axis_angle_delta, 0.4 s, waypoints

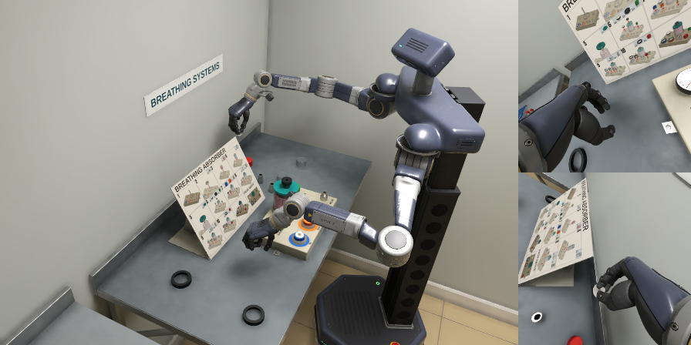R 653 -267 1075, 3 1 -100, 84 55 3, 3, tips 15 38 124, 24 54 125, 7 56 125, -10 42 56, -22 42 51. L 552 280 929, 0 0 -100, -98 18 0, 31, tips 15 -24 124, 24 -70 125, 7 -70 125, -10 -40 66, -22 -39 60. Base. Camera 562 1318 1928, 0 -83 -56, -100 -2 3

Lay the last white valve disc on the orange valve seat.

right position: -8.1 6.8 -1.0; rotation: 0.04 0.04 1.00 12.2; gripper: 0.0; thumb: 0.1 1.3 -0.4; index: -0.1 -0.6 -0.2; middle: -0.1 -0.7 -0.4; ring: 0.1 -0.1 0.0; little: 0.1 -0.1 0.0
left position: -0.1 0.0 0.0; rotation: -0.63 0.05 -0.77 0.2; gripper: 3.1; thumb: 0.0 0.0 0.0; index: 0.0 0.0 0.0; middle: 0.0 0.0 0.0; ring: 0.0 0.0 0.0; little: 0.0 0.0 0.0
base: 0.0 0.0 0.0
